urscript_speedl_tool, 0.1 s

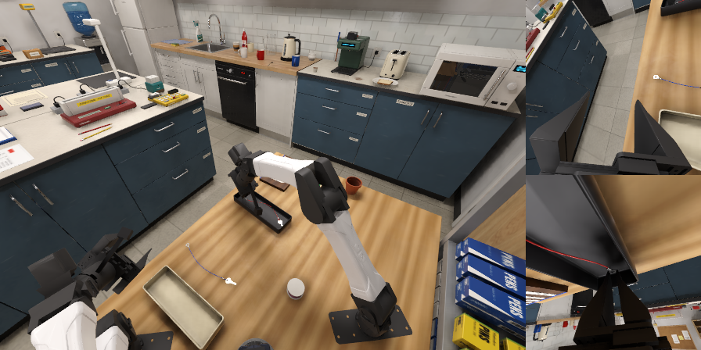R -76 629 594, -30 85 44, -82 0 -57, 10. L -350 533 326, 1 55 83, 72 57 -39, 75. Camera 654, 0 66 75, 100 0 0

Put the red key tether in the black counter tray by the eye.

speedl(in_tool([0.014, 0.000, 0.032, 0.02, -0.06, -0.01]), a=5) # right
rq_move(228) # right
speedl(in_tool([0.000, 0.000, 0.000, 0.00, 0.00, 0.00]), a=5) # left
rq_move(0) # left
